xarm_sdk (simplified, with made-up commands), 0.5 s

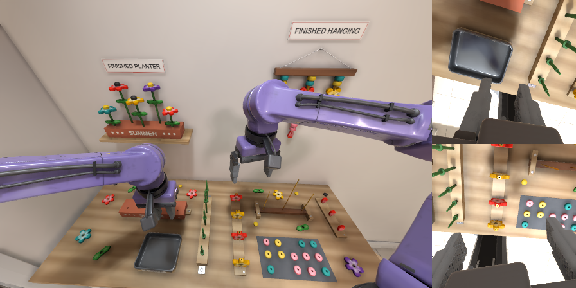R 384 -180 323, 0 0 -100, 0 -100 0, 94. L 381 79 218, 0 0 -100, -18 -98 0, 30. Base. Camera 136 -19 642, 78 -18 -61, -22 -97 0
right.set_servo_cartesian([384.3, -180.2, 323.3, 180.0, 0.0, 0.1])
right.set_gripper_position(850)
left.set_servo_cartesian([381.2, 78.5, 218.4, 179.8, 0.0, -10.3])
left.set_gripper_position(268)
base.move(0.0, 0.0, 0.0)

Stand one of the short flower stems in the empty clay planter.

right.set_servo_cartesian([383.6, -179.9, 323.6, 180.0, 0.0, 0.1])
left.set_servo_cartesian([379.8, 79.3, 218.6, 179.8, -0.1, -10.3])
base.move(70.6, -2.7, -4.4)
